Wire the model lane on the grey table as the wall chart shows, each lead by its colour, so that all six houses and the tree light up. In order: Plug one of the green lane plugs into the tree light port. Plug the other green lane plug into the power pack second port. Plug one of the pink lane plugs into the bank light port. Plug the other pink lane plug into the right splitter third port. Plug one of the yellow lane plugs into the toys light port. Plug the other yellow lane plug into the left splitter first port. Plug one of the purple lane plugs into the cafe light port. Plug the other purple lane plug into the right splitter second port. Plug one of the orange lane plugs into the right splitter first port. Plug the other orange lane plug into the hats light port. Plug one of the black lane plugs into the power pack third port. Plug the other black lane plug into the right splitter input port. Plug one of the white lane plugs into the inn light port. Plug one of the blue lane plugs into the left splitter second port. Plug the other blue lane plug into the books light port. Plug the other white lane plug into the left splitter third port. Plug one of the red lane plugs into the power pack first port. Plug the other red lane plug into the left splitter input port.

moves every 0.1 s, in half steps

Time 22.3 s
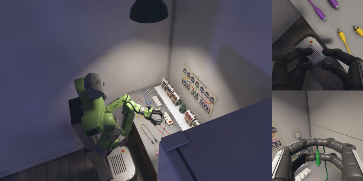C546 R528762432591518463462500407000t519494632i518504631m482511630r482489630e443817427 L452870527501600500594499467017t518517631i518483631m482483630r482517631e381830505

hold
hold
hold
hold
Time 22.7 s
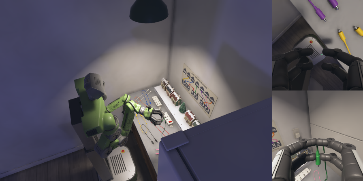C546 R528762432591518463462500407000t519494632i518504631m482511630r482489630e443817427 L452870527501600500594499467017t518517631i518483631m482483630r482517631e381830505

hold
hold
hold
hold
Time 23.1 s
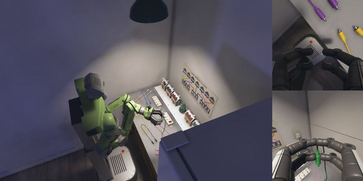C546 R528762432591518463462500407000t519494632i518504631m482511630r482489630e443817427 L452870527501600500594499467017t518517631i518483631m482483630r482517631e381830505

hold
hold
hold
hold
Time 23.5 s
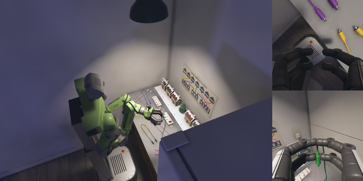C546 R528762432591518463462500407000t519494632i518504631m482511630r482489630e443817427 L452870527501600500594499467017t518517631i518483631m482483630r482517631e381830505

hold
hold
hold
hold
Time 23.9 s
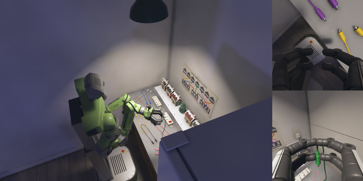C546 R528762432591518463462500407000t519494632i518504631m482511630r482489630e443817427 L452870527501600500594499467017t518517631i518483631m482483630r482517631e381830505

hold
hold
hold
hold
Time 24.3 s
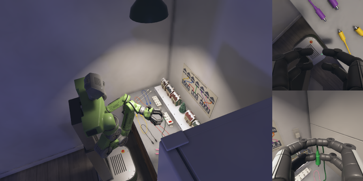C546 R528762432591518463462500407000t519494632i518504631m482511630r482489630e443817427 L452870527501600500594499467017t518517631i518483631m482483630r482517631e381830505

hold
hold
hold
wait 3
R502498508e508502509
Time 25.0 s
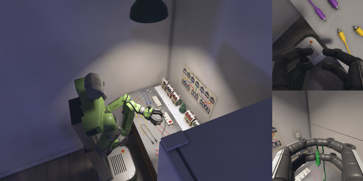C546 R528762432591518463462500407000t519494632i518504631m482511630r482489630e443817427 L452870527501600500594499467017t518517631i518483631m482483630r482517631e381830505

R506498518e516504519
R512500532e521502527
R515500542499500498500e525504534 Le500498500
R513500534498496497500
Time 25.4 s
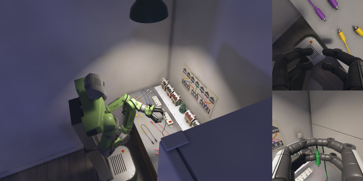C546 R530762438591517462462500408000t519494632i518504631m482511630r482489630e447818433 L452870527501600500594499467017t518517631i518483631m482483630r482517631e381831505

R507500524498494492500
R503510517496490489500
R504526519496488489500
R510562529498490492500
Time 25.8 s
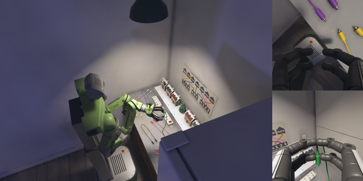C546 R532765444594510468468500405000t519494632i518504631m482511630r482489630e445823432 L452870527501600500594499467017t518517631i518483631m482483630r482517631e381830505

R513598539500494496500
R513618534499496498500
R510624524500496500500
R510620529500490500500
